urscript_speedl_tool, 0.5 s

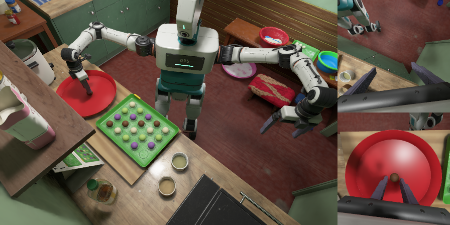R -460 900 727, 0 100 0, 64 0 -77, 43. L 504 719 360, 0 100 0, 99 0 -12, 128. Base. Camera 989, 3 85 53, 100 -4 0

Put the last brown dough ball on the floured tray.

speedl(in_tool([0.003, 0.001, 0.069, 0.00, 0.00, 0.00]), a=5) # right
rq_move(190) # right
speedl(in_tool([0.000, 0.000, 0.000, 0.00, 0.00, 0.00]), a=5) # left
rq_move(0) # left
set_base([0.000, 0.000, 0.000])
